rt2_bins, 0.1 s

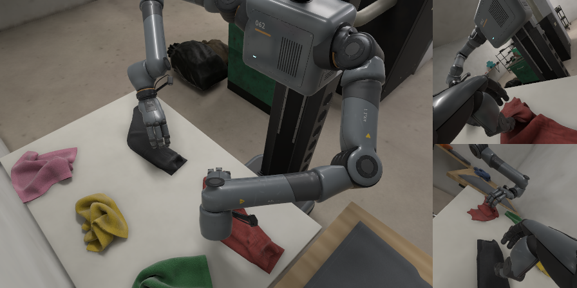R 467 -165 201, 10 22 -97, 44 86 24, 41, tips 16 18 123, 26 76 124, 6 76 124, -15 76 121. L 464 107 185, -29 -28 -92, 66 64 -40, 36, tips 17 -21 123, 26 -73 124, 6 -73 125, -15 -74 121. Base. Camera 840 459 953, -47 -48 -74, -71 71 0

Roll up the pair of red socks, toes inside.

0 128 128 128 128 128 128 146 128 128 128 128 128 128 128 128 128 128 128 128 127 128 129 137 119 128 143 128 127 128 128 129 128 128 128 128 128 129 128 128 128 128
